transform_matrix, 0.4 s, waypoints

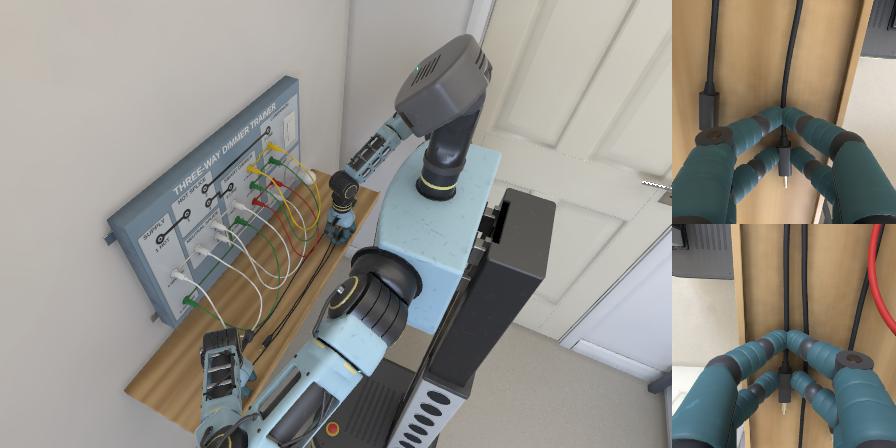R 325 -256 16, 0 4 -100, 100 5 0, 0, tips 19 -3 132, 19 8 132, -19 12 131, -19 -11 130. L 338 286 15, 0 -3 -100, -100 -7 0, 0, tips 18 4 132, 19 -7 132, -19 -11 131, -19 12 131. Base. Camera 2 545 1016, 26 -62 -74, -90 -43 5
right matrix: -0.051 0.999 -0.003 0.325 0.998 0.051 0.036 -0.256 0.036 -0.001 -0.999 0.016; gripper: 0.000; thumb: 0.019 -0.003 0.132; index: 0.019 0.008 0.132; middle: -0.019 0.012 0.131; ring: -0.019 -0.011 0.130
left matrix: 0.066 -0.998 0.005 0.338 -0.997 -0.066 -0.035 0.286 0.035 -0.002 -0.999 0.015; gripper: 0.000; thumb: 0.018 0.004 0.132; index: 0.019 -0.007 0.132; middle: -0.019 -0.011 0.131; ring: -0.019 0.012 0.131
base: 0.000 0.000 0.000

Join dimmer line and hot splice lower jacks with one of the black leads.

right matrix: -0.051 0.999 -0.005 0.326 0.998 0.051 0.033 -0.257 0.033 -0.003 -0.999 0.019; thumb: 0.019 0.013 0.124; index: 0.019 -0.016 0.120; middle: -0.019 -0.006 0.122; ring: -0.019 0.008 0.122
left matrix: 0.065 -0.998 0.003 0.338 -0.997 -0.065 -0.034 0.286 0.034 0.000 -0.999 0.020; thumb: 0.018 -0.011 0.123; index: 0.019 0.015 0.119; middle: -0.019 0.008 0.121; ring: -0.019 -0.007 0.122
